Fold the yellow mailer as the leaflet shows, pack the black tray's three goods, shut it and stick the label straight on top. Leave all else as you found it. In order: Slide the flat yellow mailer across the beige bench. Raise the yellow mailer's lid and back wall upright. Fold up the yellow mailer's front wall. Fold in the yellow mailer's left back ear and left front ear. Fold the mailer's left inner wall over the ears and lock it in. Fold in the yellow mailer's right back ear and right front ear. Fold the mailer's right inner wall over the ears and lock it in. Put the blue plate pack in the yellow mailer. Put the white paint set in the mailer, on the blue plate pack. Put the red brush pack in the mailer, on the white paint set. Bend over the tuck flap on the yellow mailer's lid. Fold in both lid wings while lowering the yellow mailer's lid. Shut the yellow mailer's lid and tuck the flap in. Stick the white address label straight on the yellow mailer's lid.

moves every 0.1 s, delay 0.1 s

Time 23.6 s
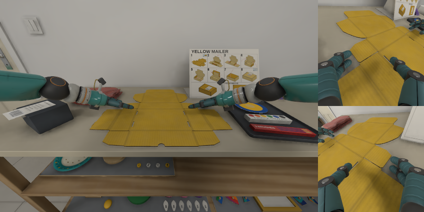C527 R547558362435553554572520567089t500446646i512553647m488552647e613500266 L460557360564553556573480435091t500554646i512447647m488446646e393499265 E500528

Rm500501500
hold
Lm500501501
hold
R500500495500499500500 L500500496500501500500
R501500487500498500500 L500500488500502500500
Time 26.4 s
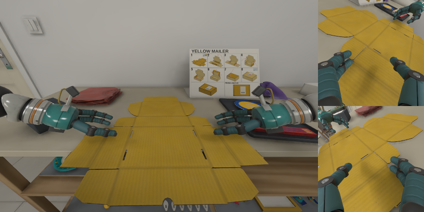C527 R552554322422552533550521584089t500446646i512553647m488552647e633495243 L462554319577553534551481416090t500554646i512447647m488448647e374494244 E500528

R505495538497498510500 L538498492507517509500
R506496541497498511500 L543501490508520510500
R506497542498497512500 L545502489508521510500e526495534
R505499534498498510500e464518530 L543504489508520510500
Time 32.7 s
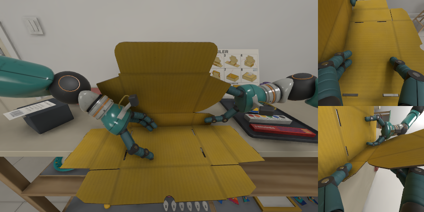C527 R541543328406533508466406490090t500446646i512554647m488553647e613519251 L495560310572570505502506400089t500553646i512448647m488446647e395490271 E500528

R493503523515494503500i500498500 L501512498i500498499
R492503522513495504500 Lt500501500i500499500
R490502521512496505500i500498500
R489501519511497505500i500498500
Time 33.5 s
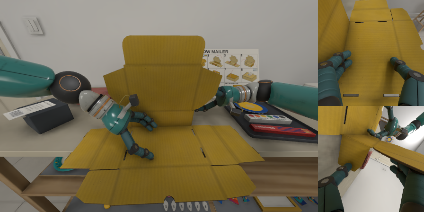C527 R534544343402521504479413456090t500446645i512552647m488553647e594519267 L495560311572570505502506400091t500554645i512447647m488447646e395490271 E500528

hold
hold
Lm500500501
R500501502i500501500
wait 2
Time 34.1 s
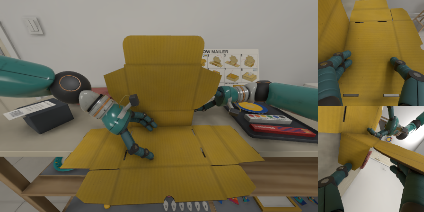C527 R533544343402520504480413455090t500446645i512552647m488553647e593519267 L495560311572570505502506400091t500554645i512447647m488447646e395490271 E500528

hold
R508501503t500491500i500510500m500508500 Lt500500501
R516501505t500487500i500514500m500510500
R526500504497501499500t500487499i500514499
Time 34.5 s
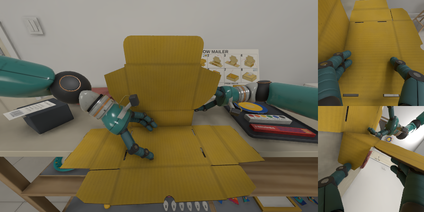C527 R536544344402521504480413455098t500442646i512557647m488557647e593518268 L495560311572570505502506400090t500554645i512447647m488447646e395490271 E500528

R533500502494503498500t500491499i500510499
R537500497491505497500t500499500i500506499 Lm500500501
R537501489489505496500t500503501i500503499e531499481
R533501479488506496500i500501499e538504469
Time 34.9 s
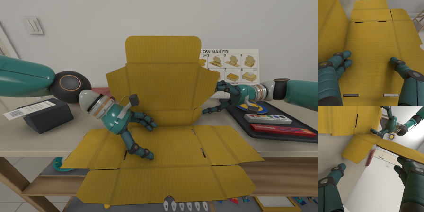C527 R550544343403525507474409466116t500432645i512568646m488563647e599515267 L495560311572570505501506400090t500554646i512447647m488447647e395490271 E500528

R525500469489507498500t500503500i500499499e539508458
R514498460491507499500i500498500
R503499455492506500500i500496501
R493500452494506501500i500496501
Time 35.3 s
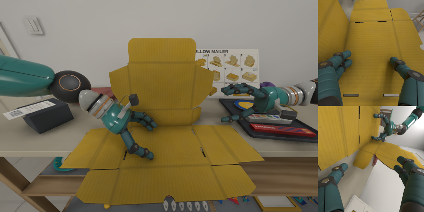C527 R559544328406531513467407484112t500436646i512567646m488563647e616518250 L495560311572570505501506400090t500554646i512447647m488447647e395490271 E500528

R488499451496506502500
R486499450497505503500e518501447 Lt500500499
R485498451497505503500
R485499451496505502500i500499500 Lm500500501
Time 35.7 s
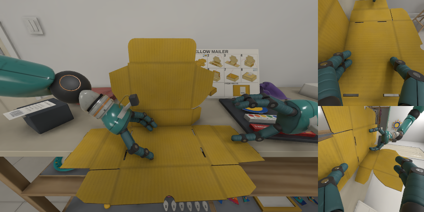C527 R554544306407529520469405493110t500436645i512564647m488563647e626520225 L495560311572570505501506400090t500554645i512447647m488447647e395491271 E500528

R484500450496505502500
R484500451497505502500e507492452 Lt500500501
R484501454497506502500e504491455
R481506460497508503500e498495459
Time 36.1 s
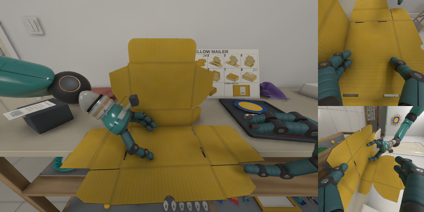C527 R547543284408529527471404501110t500436645i512563647m488563647e631517203 L495560311572570506502506400091t500554645i512447647m488447647e395490271 E500528

R477512468497510504500
R472519477497512505500
R468525486497514505500
R467525497498513504500
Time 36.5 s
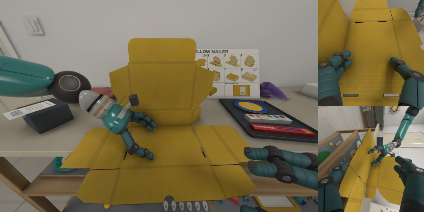C527 R536549271412524541478403509110t500436645i512563647m488563647e628518187 L495560311572570505502506400090t500554645i512447647m488447647e395490271 E500528

R467523505499512503500
R469517512498509503500e485521515
R473509516498505502500e485521519
R479502519496503502500e480522512
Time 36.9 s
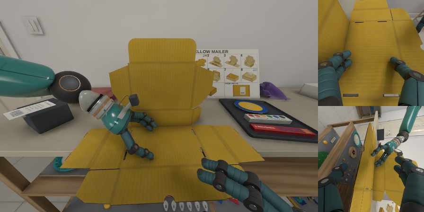C527 R522558274419521554485402515110t500436645i512563647m488563647e618528186 L495560311572570505502506400090t500554645i512447647m488447647e395490271 E500528

R485496519493502502500e473523503
R492490517489502502500e468521496
R496488513485503503500e469519496
R499487512481504503500e473516501
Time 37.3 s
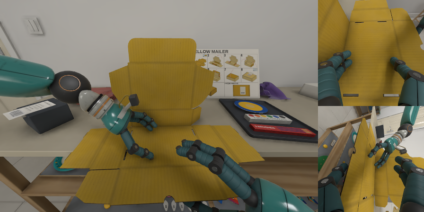C527 R516555281420525555489404527110t500436645i512563647m488563647e607538189 L495560311572570505502506400090t500554645i512447647m488447647e395490271 E500528

R502487512478504504500e477515508
R502487513477505505500
R501492514475505504500
R501493516474505504500t500503501
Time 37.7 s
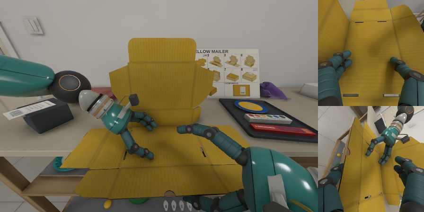C527 R516550286422539549496419558113t500433644i512563647m488563647e597544192 L495560311572570505502506400090t500554645i512447647m488447647e395490271 E500528

R501496517474506504500t500505502
R500499517473506504500 Lt500500501m500501500
R499500517473507503500t500507502 Lm500501500
R498502517473507502500 Lm500501500
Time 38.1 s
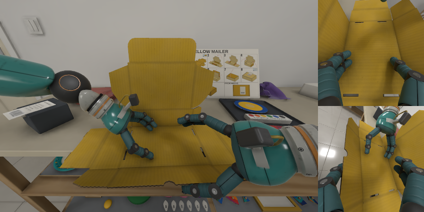C527 R517549292424553538506448585114t500432645i512563647m488563647e592548207 L495560311571570505501506400090t500554646i512447647m488447647e395490271 E500528

R498503516473507502500t500508502e488500537 Lm500501500
R498504515475507501500t500508502e487499534 Lm500500501
R497505514477507501500t500508502
R497506514478506500500
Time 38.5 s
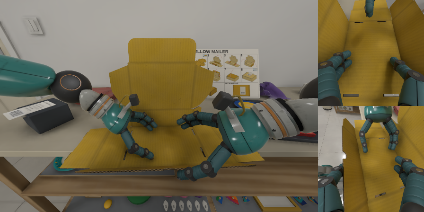C527 R517551298427564523516484597111t500435645i512563647m488563647e587548222 L495560311572570504501505400090t500554646i512447647m488447646e395490271 E500528

R497506513479506499500t500507501
R497506512481506499500t500506501 Lt500501500m500501500
R497506511483506499500
R498504509486504499500
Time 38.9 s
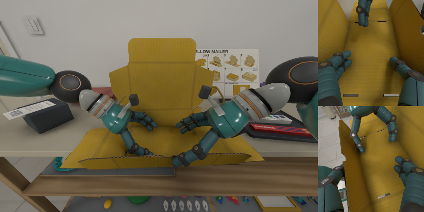C527 R516553302430571509525513596108t500438646i512563647m488563647e583546234 L495560311572570505501505400090t500554646i512447647m488447646e395490271 E500528

R498503507490503499500t500504501 Lt500501500
Rt500503501 Lm500501501
Rt500502501
hold
